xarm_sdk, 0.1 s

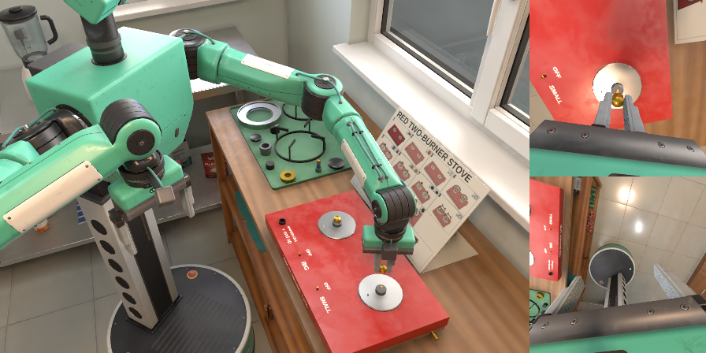R 421 -303 482, -1 0 -100, -30 -95 0, 110. L 741 49 156, 0 0 -100, 92 40 0, 18. Base. Camera 876 -677 1055, -40 65 -65, 87 49 -6
right.set_servo_cartesian([421.5, -302.8, 481.7, -179.8, 0.4, -17.5])
right.set_gripper_position(850)
left.set_servo_cartesian([740.6, 49.5, 156.0, 179.9, -0.2, 113.5])
left.set_gripper_position(139)
base.move(0.0, 0.0, 0.0)

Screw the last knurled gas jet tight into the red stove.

right.set_servo_cartesian([421.5, -302.2, 481.9, -179.9, 0.4, -17.5])
left.set_servo_cartesian([748.8, 38.4, 138.3, 179.6, 0.1, 115.0])
left.set_gripper_position(0)
